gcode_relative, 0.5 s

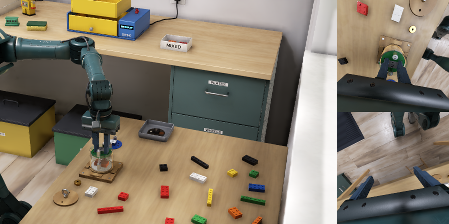R 341 -239 165, 0 0 -100, 0 100 0, 110. L 532 159 86, 0 1 -100, -98 -17 0, 23. Base. Camera 1274 -1007 946, -36 81 -46, 90 43 5

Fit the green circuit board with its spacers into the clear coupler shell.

T2 G91 G1 X-0.8 Y0.4 Z-26.4 A0.0 B0.0 C0.0 S15.2
